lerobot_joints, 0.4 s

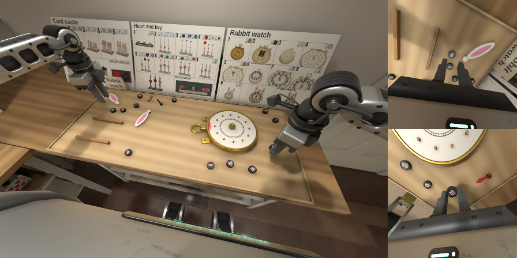R joints 66 56 -71 126 -101 97 9, 349 -206 81, -1 0 -100, 84 -55 0, 24. L joints 78 67 -79 78 -95 89 108, 469 456 90, 0 0 -100, 99 14 0, 26. Torso joints 356. Base. Head 10 53. Camera 113 13 440, 59 10 -80, 17 -98 0
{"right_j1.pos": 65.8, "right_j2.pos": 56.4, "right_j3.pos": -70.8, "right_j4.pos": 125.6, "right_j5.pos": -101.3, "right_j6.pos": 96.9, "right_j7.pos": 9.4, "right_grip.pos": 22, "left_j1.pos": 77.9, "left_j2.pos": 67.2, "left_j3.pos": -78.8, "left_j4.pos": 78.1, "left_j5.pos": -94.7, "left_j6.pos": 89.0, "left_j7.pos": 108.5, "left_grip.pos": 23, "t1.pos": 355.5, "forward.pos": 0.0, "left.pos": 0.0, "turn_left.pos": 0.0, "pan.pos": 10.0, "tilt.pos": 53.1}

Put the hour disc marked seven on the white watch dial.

{"right_j1.pos": 71.8, "right_j2.pos": 46.2, "right_j3.pos": -74.5, "right_j4.pos": 111.8, "right_j5.pos": -100.7, "right_j6.pos": 96.5, "right_j7.pos": -36.0, "right_grip.pos": 0, "left_j1.pos": 78.0, "left_j2.pos": 67.2, "left_j3.pos": -78.8, "left_j4.pos": 78.1, "left_j5.pos": -94.7, "left_j6.pos": 89.1, "left_j7.pos": 108.5, "left_grip.pos": 23, "t1.pos": 354.6, "forward.pos": -0.1, "left.pos": 0.0, "turn_left.pos": 0.0, "pan.pos": 10.0, "tilt.pos": 53.1}
